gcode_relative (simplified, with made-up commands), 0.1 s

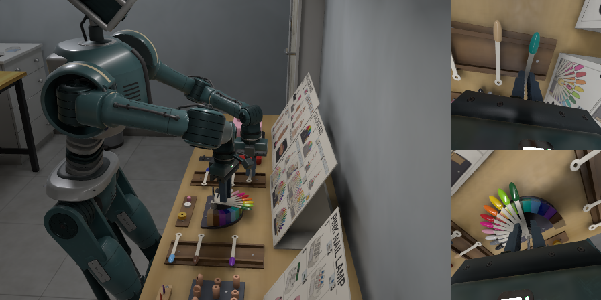R 374 -11 72, 1 0 -100, -34 -94 0, 20. L 442 199 48, 0 1 -100, 100 -8 0, 8. Base. Camera 486 -1242 781, -8 91 -41, 100 8 -1

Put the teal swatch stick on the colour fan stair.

T1 G91 G1 X-13.1 Y-20.2 Z1.7 A0.1 B-0.2 C-7.7 S20.0
T2 G91 G1 X-6.0 Y-19.2 Z7.4 A0.0 B-0.2 C-10.2 S0.0
